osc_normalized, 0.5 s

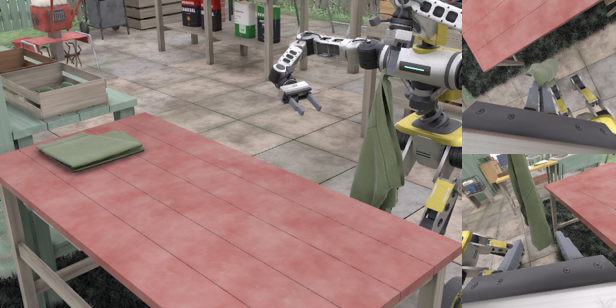R 368 -241 933, 16 90 -41, 98 -18 -1, 66. L 388 82 1135, 28 1 -96, -65 -74 -19, 5. Base. Camera 1834 1008 1609, -60 -69 -40, -74 67 -3

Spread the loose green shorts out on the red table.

[-0.008, 0.049, -0.081, 0.037, -0.007, 0.017, -0.21, 0.004, 0.030, -0.016, 0.123, 0.025, -0.452, 1.00, 0.000, 0.000, 0.000]
